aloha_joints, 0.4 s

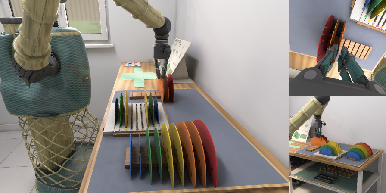R joints 137 23 51 109 -51 -66 135, 652 -16 130, 0 0 -100, -96 -29 0, 13. Torso joints 466. Camera 781 -879 364, -22 90 -38, 97 24 -1
[2.395, 0.401, 0.897, 1.907, -0.895, -1.147, 2.363, 0.12, 0.466]

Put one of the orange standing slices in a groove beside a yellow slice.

[2.395, 0.402, 0.897, 1.909, -0.896, -1.145, 2.363, 0.00, 0.466]
